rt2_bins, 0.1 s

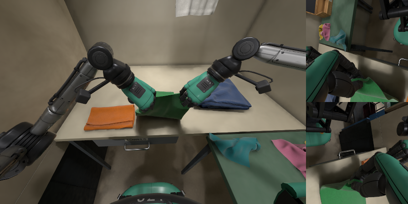R 394 -166 1045, 41 4 -91, -56 80 -21, 0, tips 12 41 125, 21 51 126, 4 52 126, -13 48 122, -27 50 110. L 380 20 1044, 42 -4 -91, 56 80 22, 0, tips 13 -40 124, 21 -50 125, 2 -49 126, -13 -49 123, -28 -51 110. Base. Head -3 41. Camera 119 -4 1345, 70 -4 -72, -5 -100 0

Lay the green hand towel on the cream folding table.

0 126 128 127 128 128 128 254 128 128 128 128 128 128 128 128 128 128 128 128 128 128 128 126 127 128 128 128 128 255 128 128 128 128 128 128 128 128 128 128 128 128 128 128 128 128 128 128 128 128
